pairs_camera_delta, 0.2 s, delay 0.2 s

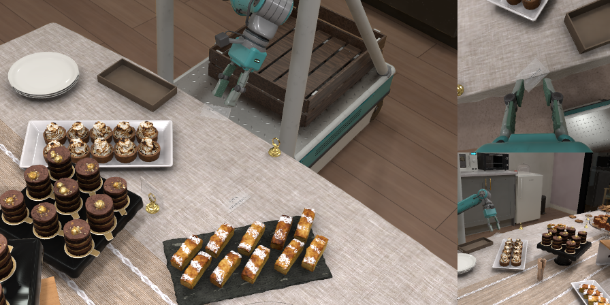R -8 -134 1622, -46 85 26, -59 -52 62, 36. Camera 1828, 5 -71 -70

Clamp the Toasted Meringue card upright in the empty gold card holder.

position x=+6 y=-2 z=+10 rotation rx=-24.1 ry=+14.9 rz=+12.1
